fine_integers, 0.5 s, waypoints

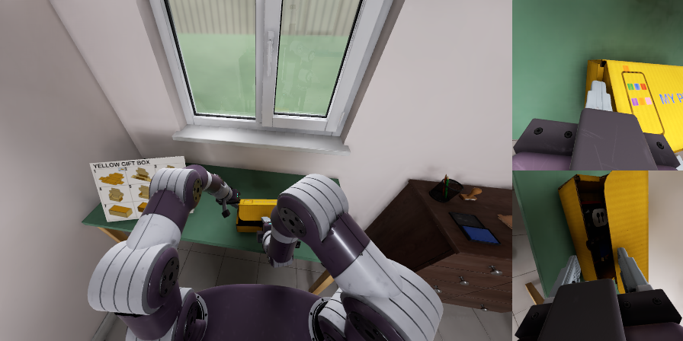R 373 -22 863, 71 16 -68, 69 1 72, 60. L 504 111 829, 24 -29 -93, -6 -96 28, 0. Base. Camera 23 3 1523, 72 2 -69, 3 -100 0
37266,-2211,86310,17151,18592,9082,5994,50357,11125,82930,28255,-319,3612,0,0,0,0

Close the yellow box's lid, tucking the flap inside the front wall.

37236,-2204,86300,17169,18602,9072,5982,50256,11127,81738,28243,-314,3641,0,-6,7,-1
